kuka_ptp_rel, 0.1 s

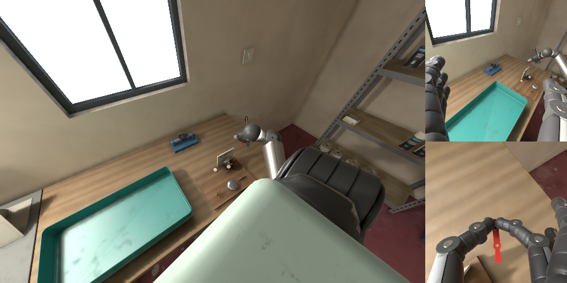R joints -7 14 46 120 -63 -76 154, 429 -569 122, 47 -45 -76, -62 -78 8, 0, tips 0 -10 143, 23 78 145, 0 6 144, -23 77 145. L joints 2 51 56 131 -81 39 172, 396 287 499, 47 -87 -17, -87 -48 5, 126, tips 0 76 145, 23 -74 147, 0 -74 147, -23 -74 147. Torso joints 784. Base. Head -42 47. Camera 111 -54 711, 51 -45 -73, -67 -74 0

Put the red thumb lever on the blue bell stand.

R: PTP_REL {A1 3.00, A2 2.97, A3 -7.78, A4 -3.00, A5 7.66, A6 -7.08, A7 1.44}
L: PTP_REL {A1 0.02, A2 -0.07, A3 0.16, A4 0.20, A5 -0.03, A6 0.05, A7 0.16}
